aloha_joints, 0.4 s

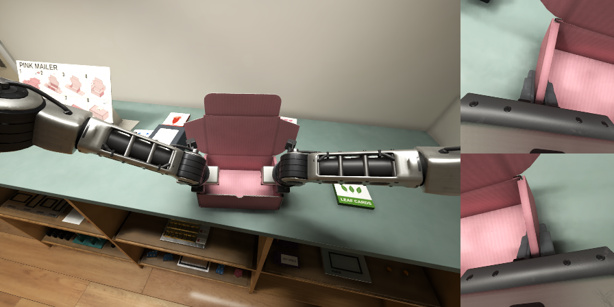R joints 77 33 -107 100 41 -62 85, 504 -116 821, 51 1 -86, 3 -100 0, 10. L joints 90 26 -126 102 44 -56 103, 494 113 822, 52 2 -85, 4 -100 0, 10. Torso joints 422. Base. Head 3 43. Camera 117 5 1301, 73 4 -68, 6 -100 0
[1.570, 0.449, -2.191, 1.782, 0.763, -0.985, 1.799, 0.09, 1.340, 0.568, -1.875, 1.745, 0.716, -1.077, 1.484, 0.09, 0.422, 0.000, 0.000, 0.000, 0.061, 0.759]

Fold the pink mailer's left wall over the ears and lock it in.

[1.575, 0.455, -2.186, 1.793, 0.752, -0.994, 1.804, 0.23, 1.339, 0.580, -1.873, 1.780, 0.669, -1.089, 1.508, 0.24, 0.420, 0.000, 0.000, 0.000, 0.061, 0.759]
